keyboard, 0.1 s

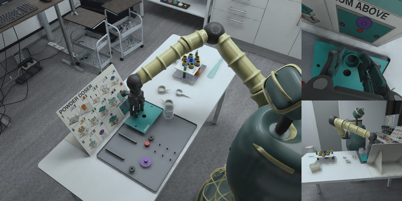R -92 1140 939, -1 100 0, 53 0 85, 48. Base. Camera 1185, -1 75 67, 100 1 0

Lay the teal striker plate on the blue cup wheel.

> x18
